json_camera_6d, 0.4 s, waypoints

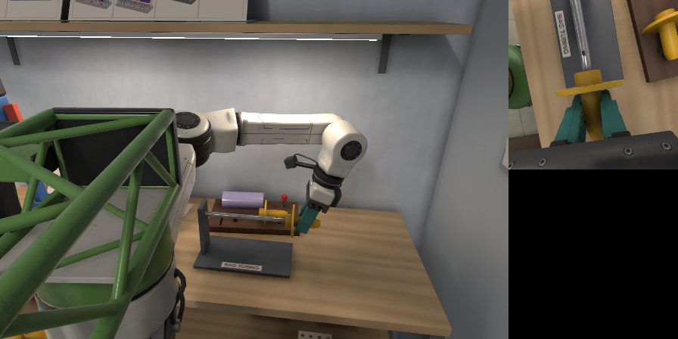R 117 130 829, -33 83 45, 15 -42 89, 24. Base. Camera 589, 0 -91 -42
{"arm": {"position": [0.117, 0.130, 0.829], "rotation": [-0.932, -0.363, -0.013, 0.152, -0.422, 0.894], "gripper": 0.024}, "base": [0.000, 0.000, 0.000]}

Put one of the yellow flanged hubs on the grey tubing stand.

{"arm": {"position": [-0.019, 0.120, 0.848], "rotation": [-0.928, -0.372, -0.012, 0.155, -0.415, 0.896], "gripper": 0.000}, "base": [0.000, 0.000, 0.000]}
